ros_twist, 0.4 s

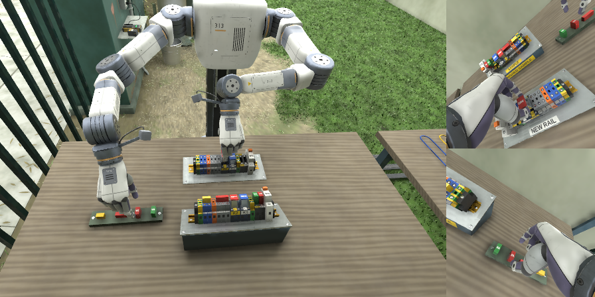R 764 -335 79, 0 17 -98, 100 1 0, 29, tips 15 17 124, 15 77 125, 6 44 74, -10 40 66, -21 39 60. L 593 -61 81, 0 0 -100, -100 0 0, 13, tips 16 -26 124, 16 -63 126, 7 -45 62, -10 -43 56, -22 -42 51. Base. Camera 1140 -158 693, -68 11 -72, 10 99 5

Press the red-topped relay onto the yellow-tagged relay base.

right_twist: {linear: {x: 0.000, y: 0.000, z: 0.000}, angular: {x: 0.00, y: 0.00, z: 0.00}}
right_gripper: {position: 0.029}
right_thumb: {thumb_x: 0.000, thumb_y: 0.000, thumb_z: 0.000}
right_index: {index_x: 0.000, index_y: 0.000, index_z: 0.000}
right_middle: {middle_x: 0.000, middle_y: 0.000, middle_z: 0.000}
right_ring: {ring_x: 0.000, ring_y: 0.000, ring_z: 0.000}
right_little: {little_x: 0.000, little_y: 0.000, little_z: 0.000}
left_twist: {linear: {x: 0.001, y: 0.002, z: -0.030}, angular: {x: 0.00, y: 0.00, z: 0.00}}
left_gripper: {position: 0.000}
left_thumb: {thumb_x: 0.000, thumb_y: 0.000, thumb_z: 0.000}
left_index: {index_x: 0.000, index_y: 0.000, index_z: 0.000}
left_middle: {middle_x: 0.000, middle_y: 0.000, middle_z: 0.000}
left_ring: {ring_x: 0.000, ring_y: 0.000, ring_z: 0.000}
left_little: {little_x: 0.000, little_y: 0.000, little_z: 0.000}
cmd_vel: {linear: {x: 0.000, y: 0.000}, angular: {z: 0.000}}
